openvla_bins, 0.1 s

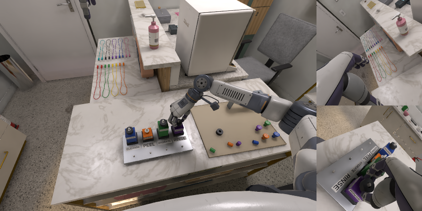R 100 80 681, 1 64 77, -90 34 -27, 26, tips 14 27 124, 24 67 125, 6 68 125, -10 40 59, -22 40 54. L -195 -279 394, 0 63 77, 20 76 -62, 96, tips 15 12 123, 21 -106 124, 4 -106 125, -13 -107 122, -28 -104 102. Base. Camera 688, 0 -63 -77

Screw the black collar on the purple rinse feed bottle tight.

129 128 128 128 151 157 29 128 128 128 128 128 128 128 128 128 128 128 128 128 128 128 128 128 128 128 128 128 255 128 128 128 128 128 128 128 128 128 128 128 128 128 128 128 128 128 128
